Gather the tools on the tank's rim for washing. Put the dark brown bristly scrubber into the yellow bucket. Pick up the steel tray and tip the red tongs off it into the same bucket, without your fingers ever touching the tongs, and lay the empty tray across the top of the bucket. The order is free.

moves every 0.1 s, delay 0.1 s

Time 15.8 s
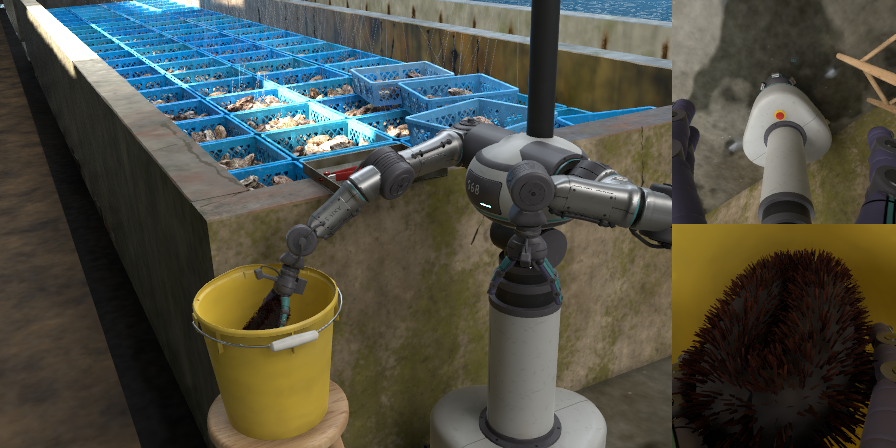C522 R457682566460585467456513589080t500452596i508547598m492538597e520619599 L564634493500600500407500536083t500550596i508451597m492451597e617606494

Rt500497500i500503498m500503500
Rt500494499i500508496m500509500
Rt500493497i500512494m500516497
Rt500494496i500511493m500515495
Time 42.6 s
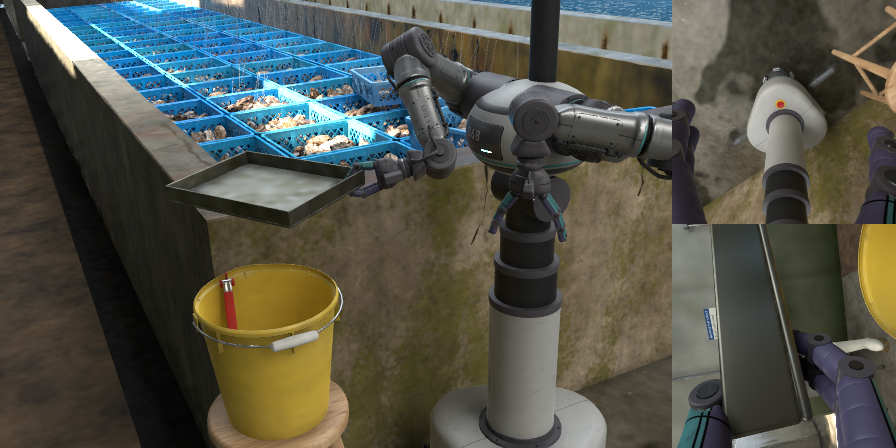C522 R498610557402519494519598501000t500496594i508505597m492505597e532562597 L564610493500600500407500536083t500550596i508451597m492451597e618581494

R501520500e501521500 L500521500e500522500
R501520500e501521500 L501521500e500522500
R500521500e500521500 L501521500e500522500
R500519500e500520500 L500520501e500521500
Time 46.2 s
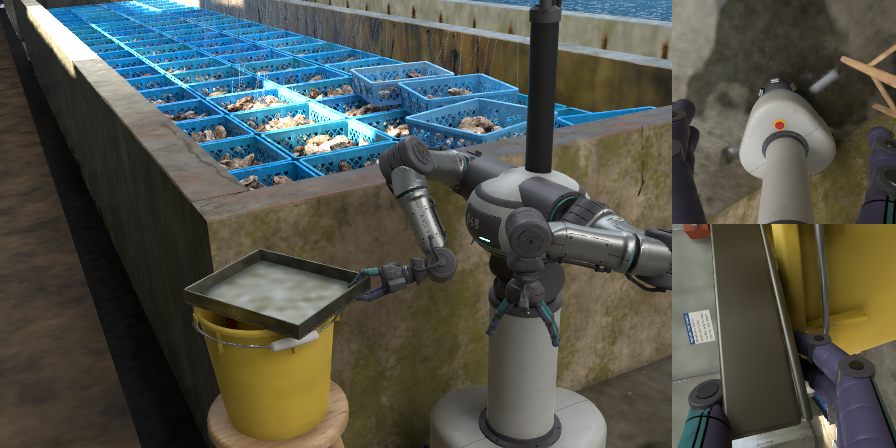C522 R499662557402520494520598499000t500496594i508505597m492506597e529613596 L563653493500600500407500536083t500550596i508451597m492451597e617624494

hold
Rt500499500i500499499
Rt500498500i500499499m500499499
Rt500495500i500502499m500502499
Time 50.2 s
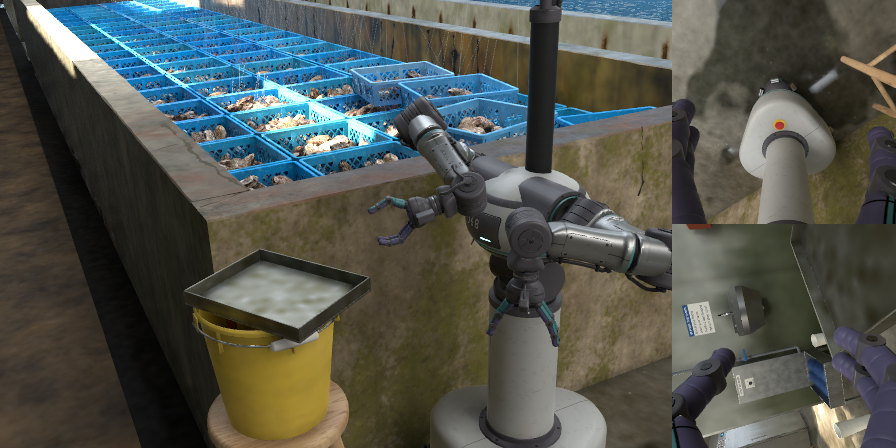C522 R512627550404526492526597502050t500469596i508530597m492530596e537595603 L564653493500600500407500536083t500550596i508451597m492451597e617624494

hold
hold
hold
hold
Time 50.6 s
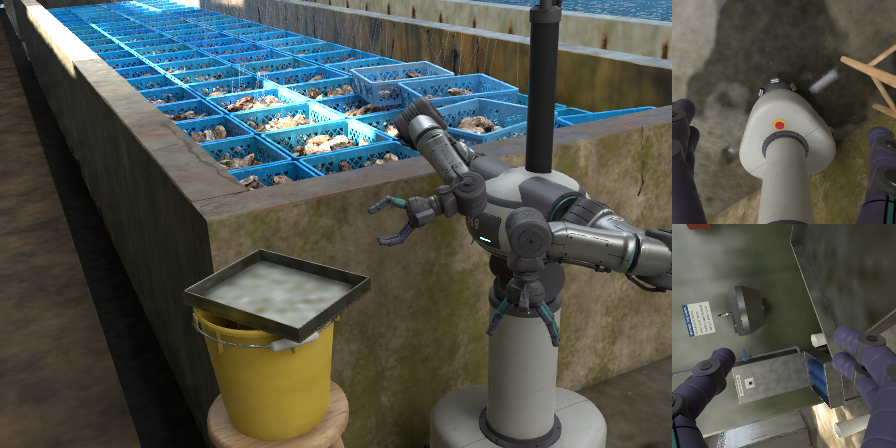C522 R512627550404526492526597502050t500469596i508530597m492530597e537595603 L564653493500600500407500536083t500550596i508451597m492451597e617624494

hold
hold
hold
hold
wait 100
done
